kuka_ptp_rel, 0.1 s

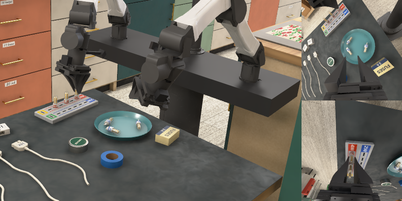R joints 24 44 82 40 97 24, 476 -115 47, 27 -2 -96, 1 100 -2, 15. L joints 2 48 65 61 59 61, 518 167 130, 6 -51 -86, -84 44 -32, 34. Camera 1528 945 697, -74 -53 -41, -61 79 8

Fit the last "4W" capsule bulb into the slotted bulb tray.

R: PTP_REL {A1 0.00, A2 0.27, A3 0.00, A4 0.00, A5 0.00, A6 0.00}
R: GRIP(31.9)
